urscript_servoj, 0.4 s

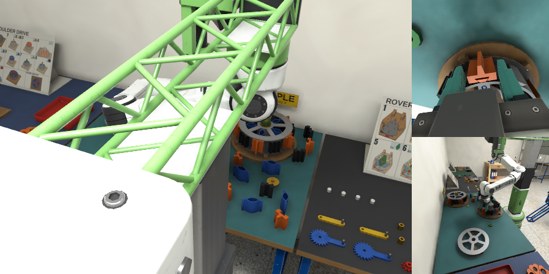R joints -107 74 105 89 -74 -75 -23, 575 399 90, 1 0 -100, 60 -80 0, 54. Torso joints 539. Base. Camera -443 -203 984, 73 31 -60, 39 -92 0
servoj([-1.8696, 1.2900, 1.8300, 1.5467, -1.2887, -1.3069, -0.3954])
rq_move(109)
set_torso([0.539])
set_base([0.000, 0.000, 0.0000])

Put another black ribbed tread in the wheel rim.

servoj([-1.8603, 1.3282, 1.8089, 1.6562, -1.3031, -1.3533, -0.4895])
rq_move(95)
set_torso([0.537])
set_base([0.000, 0.000, 0.0002])
